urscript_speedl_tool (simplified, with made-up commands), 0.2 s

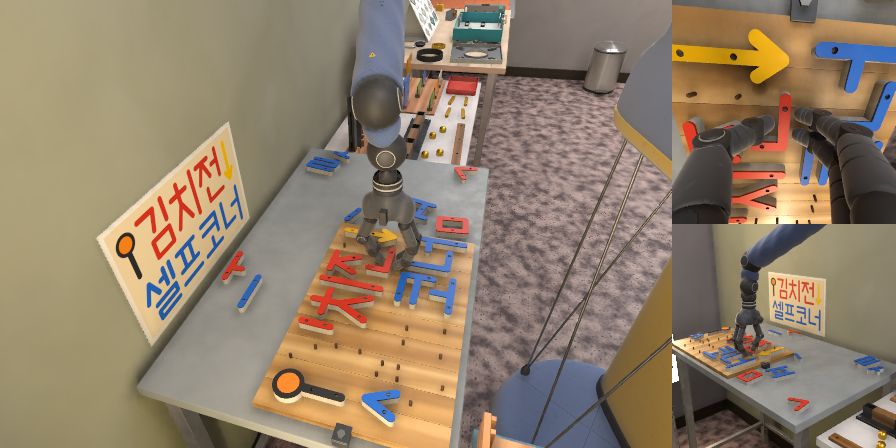R 85 683 736, 4 100 -5, 95 -5 -31, 24, tips 0 -24 176, 15 23 178, -15 22 178. Base. Camera 724, -3 62 78, 100 5 0

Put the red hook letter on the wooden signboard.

speedl(in_tool([-0.001, 0.002, -0.033, 0.00, 0.00, 0.00]), a=5)
rq_move(215)
set_thumb([0.000, 0.000, 0.000])
set_index([0.000, 0.000, 0.000])
set_middle([0.000, 0.000, 0.000])
set_base([0.000, 0.000, 0.00])
